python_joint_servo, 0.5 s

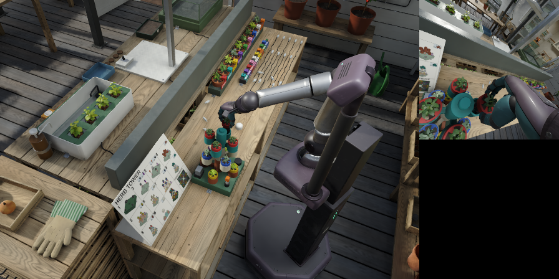R joints 2 0 46 114 142 -47 -109, 405 229 340, 0 0 -100, 100 -9 0, 40, tips 15 17 124, 24 72 125, 6 73 125, -11 43 56, -22 42 51. Torso joints 703. Base. Camera -344 1018 1461, 48 -44 -75, -65 -76 3
arm.servo_j([0.029, -0.002, 0.798, 1.985, 2.475, -0.819, -1.903])
arm.gripper.move(0.040)
arm.move_thumb(0.015, 0.017, 0.124)
arm.move_index(0.024, 0.072, 0.125)
arm.move_middle(0.006, 0.073, 0.125)
arm.move_ring(-0.011, 0.043, 0.056)
arm.move_little(-0.022, 0.042, 0.051)
torso.move(0.703)
base.move(0.000, 0.000, 0.000)

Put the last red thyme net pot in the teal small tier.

arm.servo_j([0.015, 0.044, 0.803, 2.017, 2.391, -0.791, -1.813])
arm.gripper.move(0.025)
arm.move_thumb(0.016, 0.030, 0.122)
arm.move_index(0.023, 0.066, 0.124)
arm.move_middle(0.006, 0.066, 0.123)
